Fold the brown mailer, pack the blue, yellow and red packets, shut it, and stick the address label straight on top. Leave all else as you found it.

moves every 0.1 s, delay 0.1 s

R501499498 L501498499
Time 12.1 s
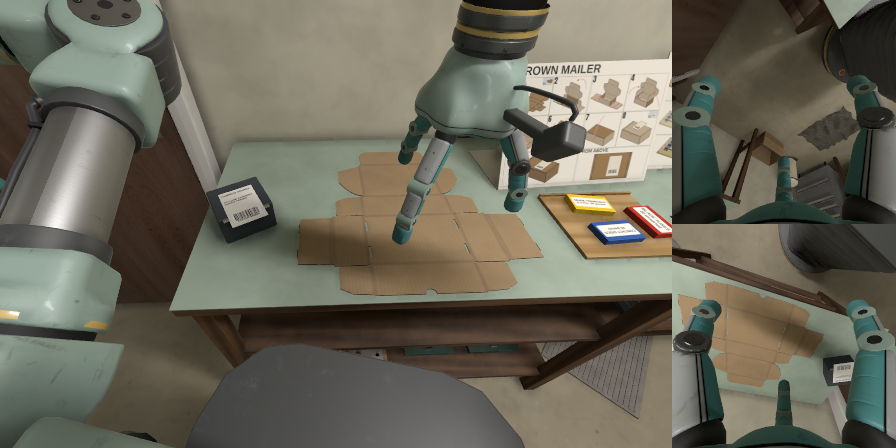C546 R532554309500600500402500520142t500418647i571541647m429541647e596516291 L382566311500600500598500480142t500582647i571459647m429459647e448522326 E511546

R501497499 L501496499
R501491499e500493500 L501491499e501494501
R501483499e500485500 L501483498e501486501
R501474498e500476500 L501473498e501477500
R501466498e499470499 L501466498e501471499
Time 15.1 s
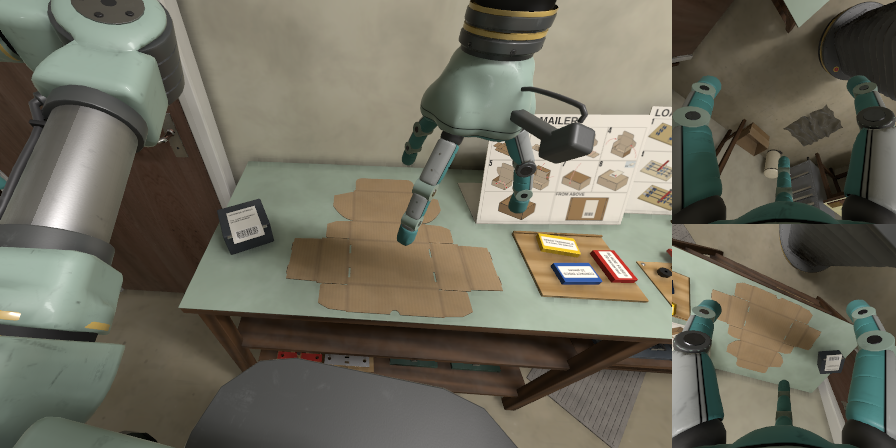C546 R533554309500600500402500520142t500418647i571541647m429541647e595516291 L383565311500600500598500480142t500582647i571459647m429459647e447521328 E511546

B496446533
B496454528
B497465522
B498478514
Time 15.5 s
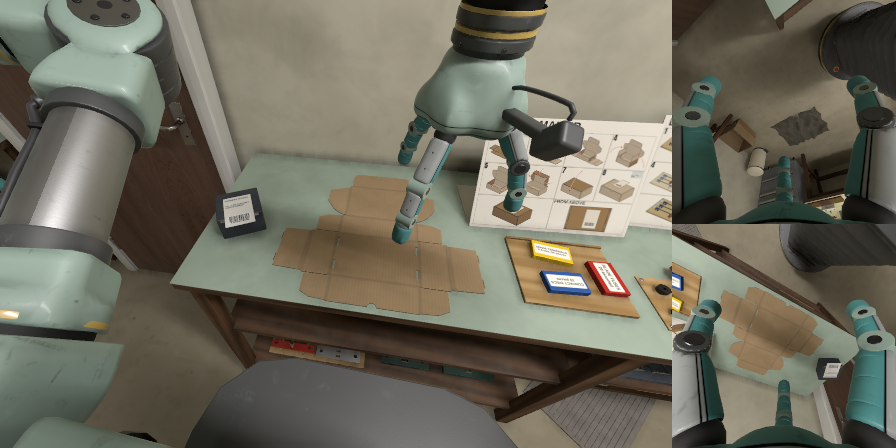C546 R532554309500600500402500520142t500418647i571541647m429541647e594516291 L381565311500600500598500480142t500582647i571459647m429459647e446522327 E511546

B499491505
hold
hold
hold
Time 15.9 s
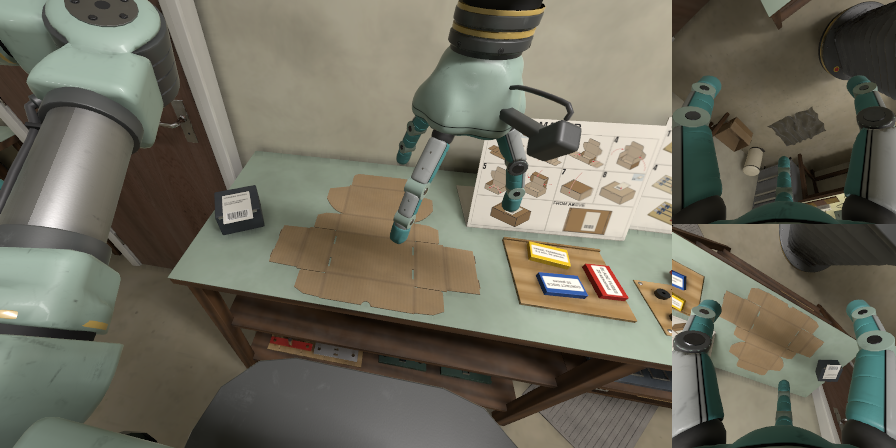C546 R531554309500600500402500520142t500418647i571541647m429541647e595516291 L381566311500600500598500480142t500582647i571459647m429459647e447522326 E511546

hold
hold
hold
hold
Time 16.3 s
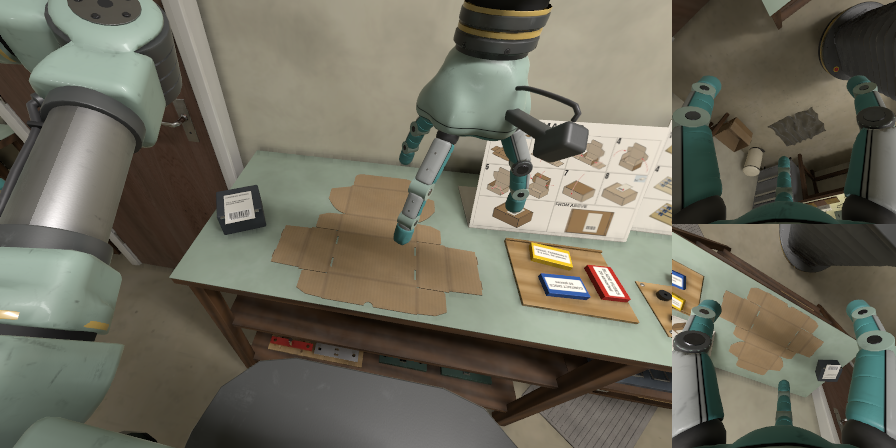C546 R532554309500600500402500520142t500418647i571541647m429541647e596516291 L382566311500600500598500480142t500582647i571459647m429459647e448521326 E511546

hold
R499499499
E492502
E474505
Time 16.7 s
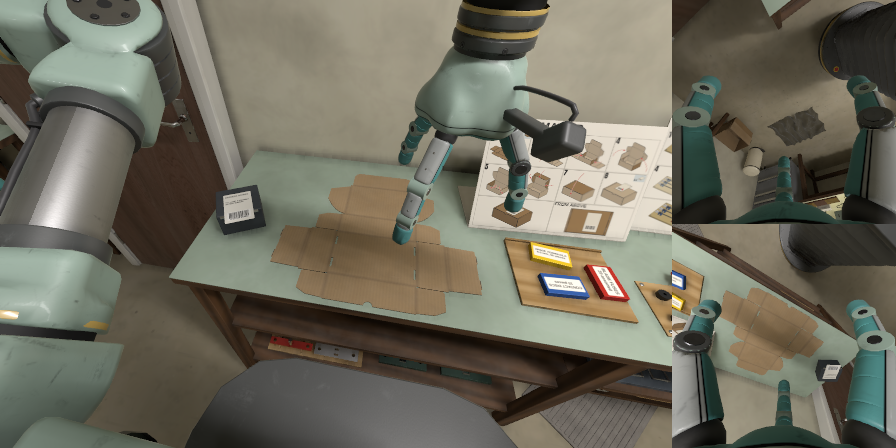C546 R532554309500600500402500520142t500418647i571541647m429541647e596516291 L382566311500600500598500480142t500582647i571459647m429459647e448521325 E511546

E457509
E455509
hold
hold
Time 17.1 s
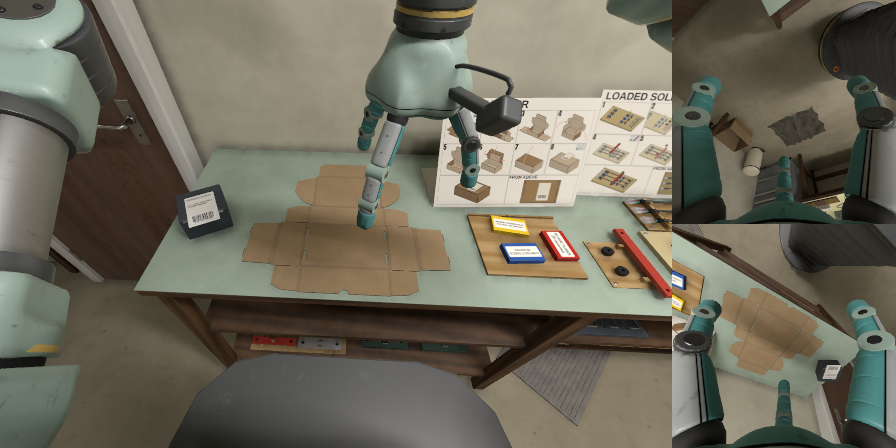C548 R519553313500600500400500504142t500418647i571541647m429541647e585515305 L370565292500600500600500496142t500582647i571459647m429459647e433521316 E502548

hold
hold
hold
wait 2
R506507508501502500500t500502500i499499500m501499500 L512505512501494499500t500497500i499501500m501501500
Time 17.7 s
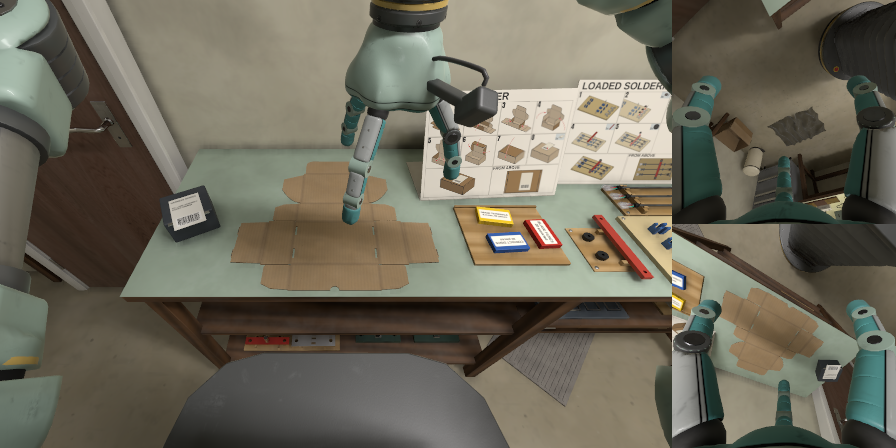C548 R516553314500600500400500501142t500418647i571541647m429541647e582515308 L368565287500600500600500499142t500582647i571459647m429459647e430520314 E500549

R511516517502504501500t500507502i492495503m508495503 L523512525502488499500t500493502i491505503m509505503
R516523525503506501500t500503500i498499500m502499500 L532517537502484498500t500497500i497502500m503502500
R519526529503506501500t500507499i494497499m506497499 L536519542503482498500t500493499i494504499m506504499
R520526530504506501500t500504501i497499501m503499501 L537520542503481497500t500496501i497502501m503502501
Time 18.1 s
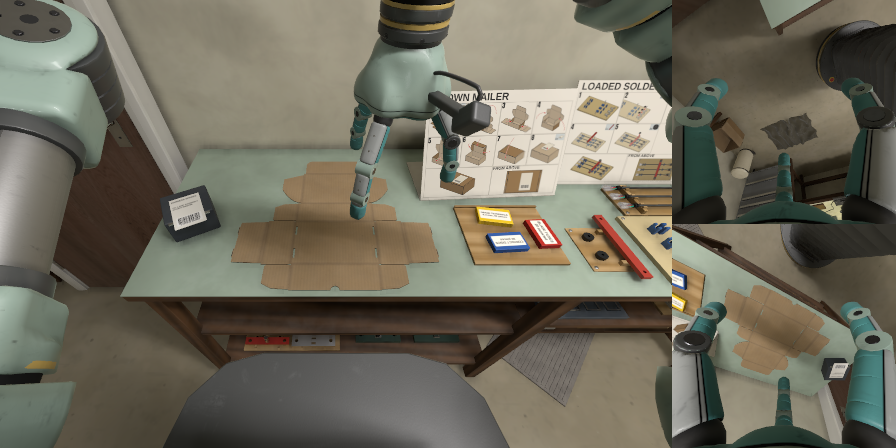C548 R519558319500600502400500505137t500423647i566538648m434538648e585518309 L374569295501600501599499511136t500577647i566462648m434462648e436525317 E500549

R519526529504506501500t500511502i485492503m515492503 L536521541503480497500t500489502i485508503m515508503
R517525528504506501500t500503499i497498499m503498499 L535521541503481497500t500497499i497501499m503501499
R517526528504507501500t500507498i495497498m505497498 L535521541503481497500t500493498i495503498m505503498
R517526529504507501500t500505498i498498497m502498497 L535521542503481497500t500495498i497502497m503502497
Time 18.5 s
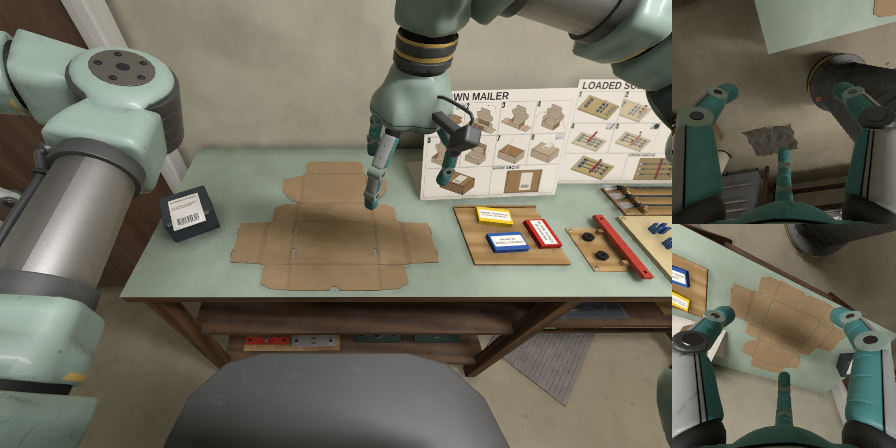C548 R524566329499600505401498512118t500432648i557533649m443533649e590524308 L385575309503600505595495531117t500568648i557467648m443467648e446536320 E500549

R518526529504507501500t500501501i499499500m501499500 L535521542503481497500t500499500i497502500m503502500
R518526530504507501500t500510501i485491501m515491501 L535521542504481497500t500489501i484509500m516509500
R518526529504506501500t500503500i495497500m505497500 L535521542504481497500t500496500i496502500m504502500
R517526529504506501500t500509499i493496499m507496499 L535521541504480497500t500491499i498501499m502501499
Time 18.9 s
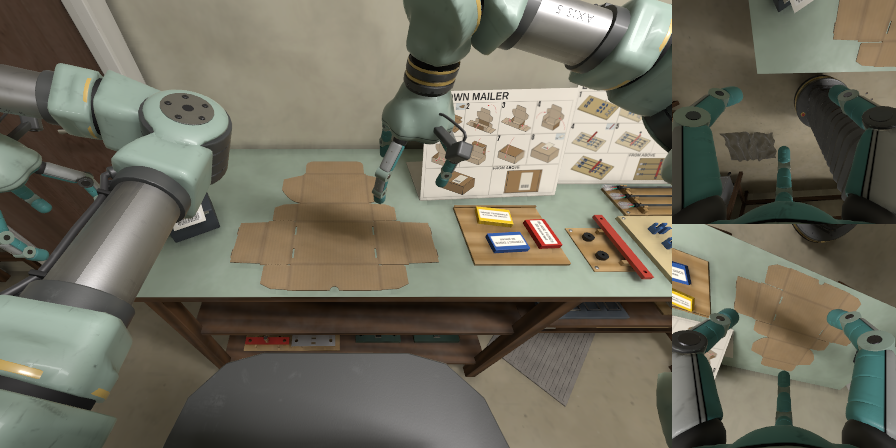C548 R530575338498600509402496519101t500439648i549528648m451528648e594530308 L396582322505600509586491550097t500560647i548472647m452472647e457547320 E500549

R517526529504506501500t500507499 L535521541503480497500t500501499i497502499m503502499
R517526529504506501500t500508499i497499499m503499499 L535521541503481497500t500492500i483510498m517510498
R517526529504507500500t500507500i496498500m504498500 L535521541503481497500t500498500i496503500m504502500
R517526529504507500500t500507500i496498500m504498500 L532519538503482497500t500489500i497502500m503502500
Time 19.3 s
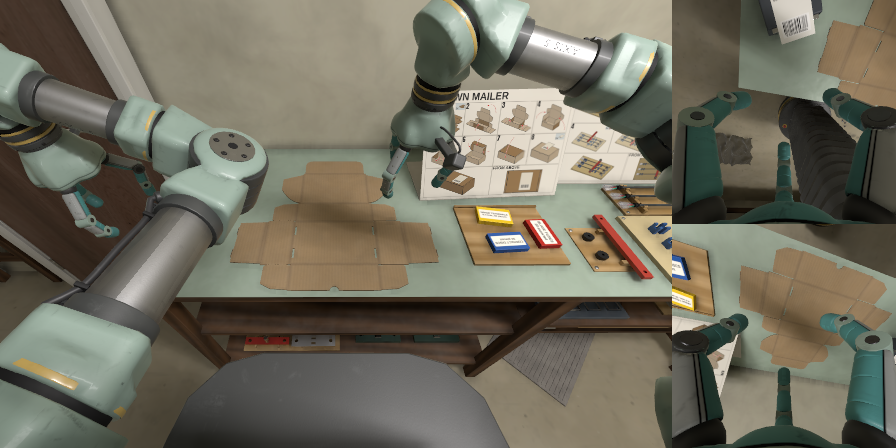C548 R535583348498599513403494525089t500448646i546526647m454526647e597536308 L407589336505599513573487567080t500554647i539478646m461478646e466558319 E500549

R516525527504506500500t500504500i496497500m504497500 L524514528503487498500t500494499i494504499m506504499
R512518519503504501500t500503500i496497500m504497500 Lt500499500i499500500m501500500
Rt500506499i492495499m508495499 Lt500498500i499500500m501501500
R502502503501501500500t500501500i498499500m502499500 Li504498501m496498501
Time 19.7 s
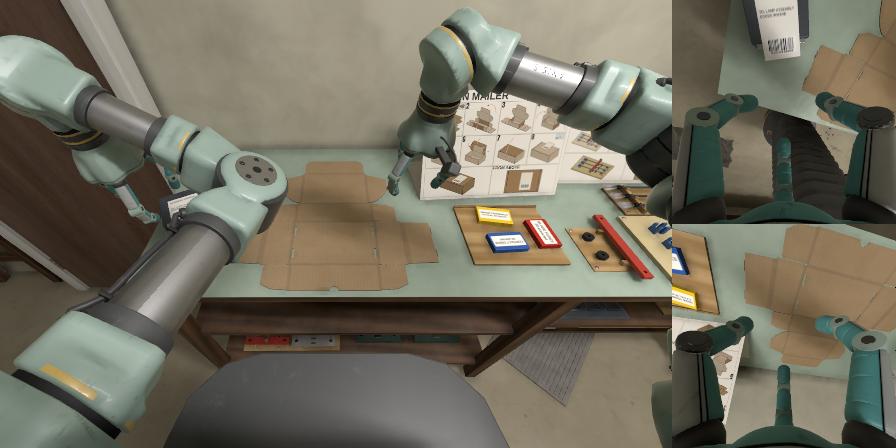C548 R540591356498599516405493531078t500453647i541523647m459523647e599542308 L414594344505599516563484576073t500549646i537479646m463479646e471566316 E500549

hold
Li502499500
hold
hold
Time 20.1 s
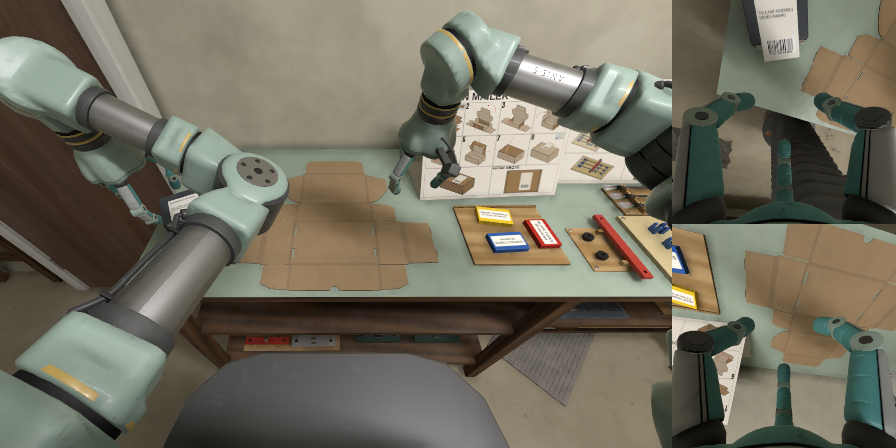C548 R540591357499599517405493532075t500454646i539523647m461522647e599543308 L415594345506599516563484576076t500546646i540477646m460478647e472566316 E500549

hold
R499498498 L500498498
R499497498
hold
L499498498
hold
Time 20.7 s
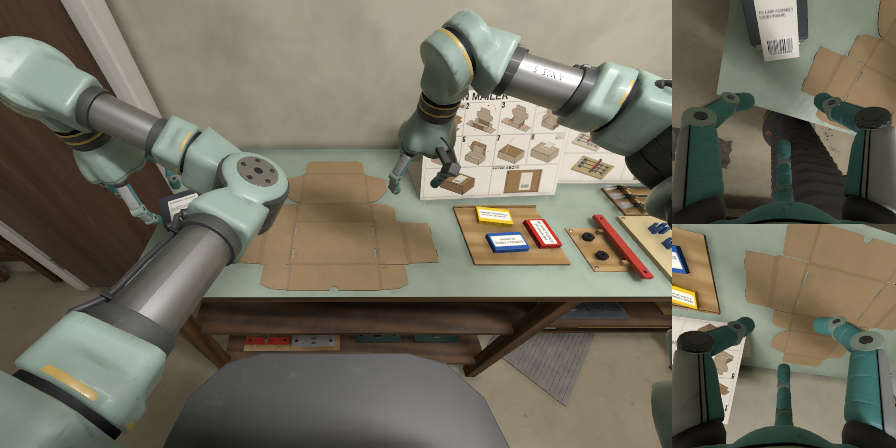C548 R540591357499599517405493532075t500454647i539523647m461523647e599543308 L415594345506599516563484576076t500546646i540477646m460477647e472566316 E500549

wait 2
L499499498
L497499497500499501500
L494498496500499503500
L492498494500499504500
L489498493500499505500
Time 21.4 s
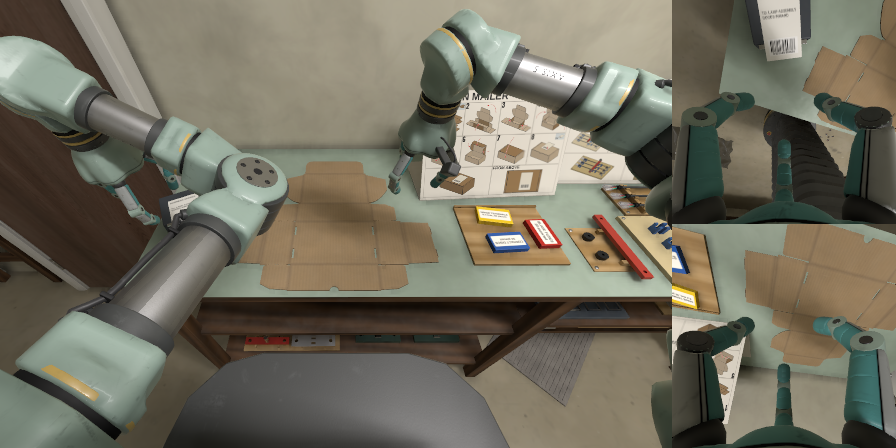C548 R540591357499599517405493532075t500454647i539523647m461523647e599543308 L414594344504599516562485577076t500546646i540477646m460477647e471566316 E500549

L487498491500499507500
L485497490500499509500
L483497488500499510500
L482496487500499511500
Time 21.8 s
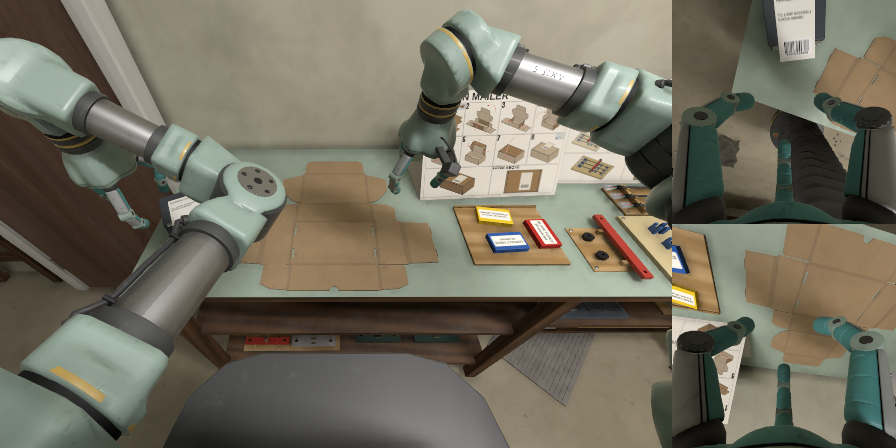C548 R540591357499599517405493532075t500454647i539523647m461523647e599542308 L409593342496599516562490577076t500546646i540477646m460477647e470570316 E500549

L481495486500500513500
L480494485500500515500e492524495
L480492484500500516500
L480491484500501517500
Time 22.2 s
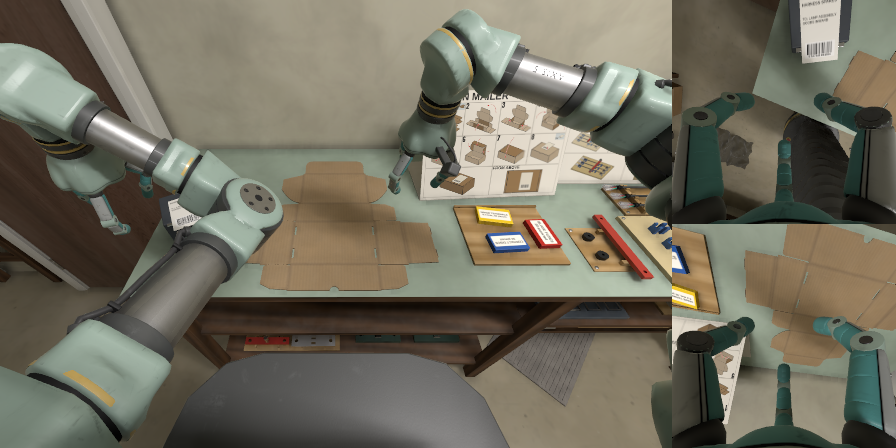C548 R540591357499599517405493532075t500454647i539523647m461523647e599543308 L403592338482597516563499578076t500546646i540477646m460477647e468576315 E500549

L481489483500501519500
L482488483499502521500
L484486483499503522500
L487485484498505523500
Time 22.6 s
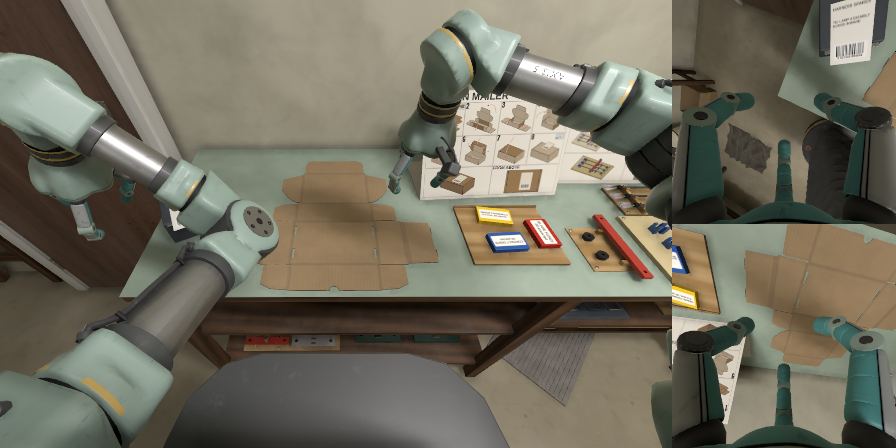C548 R540591357499599517405493532075t500454647i539523647m461523647e599542308 L396589333462591516563512577076t500546646i540477646m460477647e465585313 E500549

L489483484498507524500
L492482486497509526500
L495480488495511528500e484538479
L498478491492513530500
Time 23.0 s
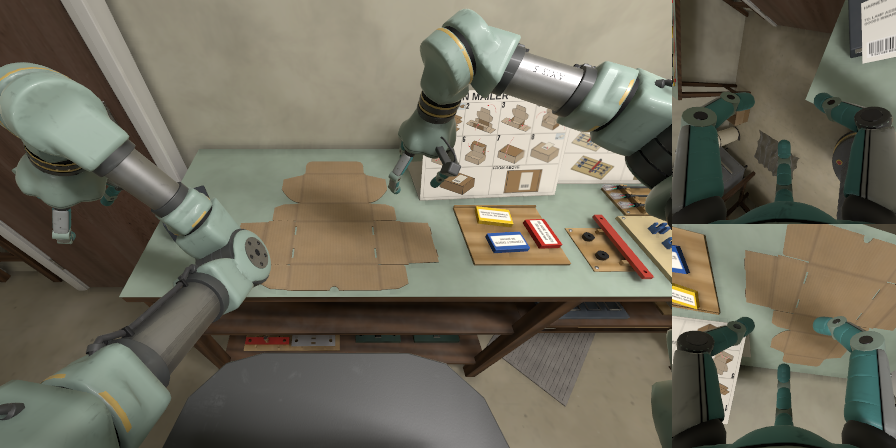C548 R540591357499599517405493532075t500454647i539523647m461523647e599542308 L392583328441579518563531572076t500546646i540477646m460477647e461596308 E500549

L500475495488515532500
L502471500484517534500
L503468505478518537500
L505464512471518541500
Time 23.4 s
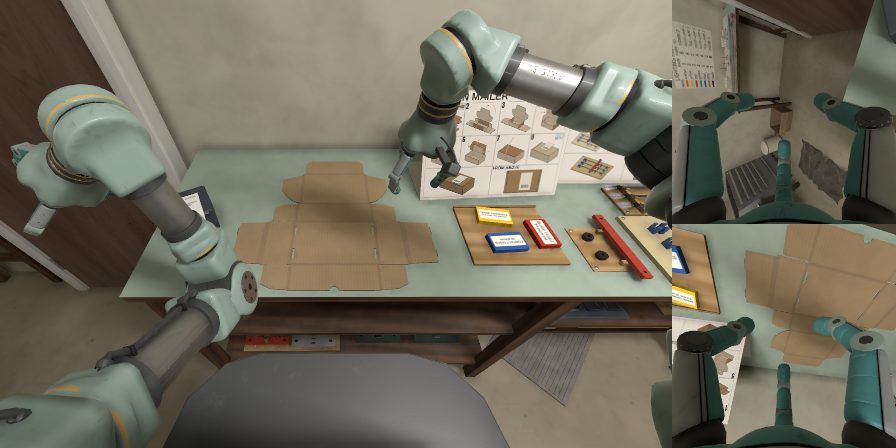C548 R540591357499599517405493532075t500454647i539523647m461523647e599543308 L392575328420556521557560555076t500546646i540477646m460478647e455607301 E500549

L507460519463517545500e461519483
L510458527456515550500
L515457535449512554500
L520460541442507559500
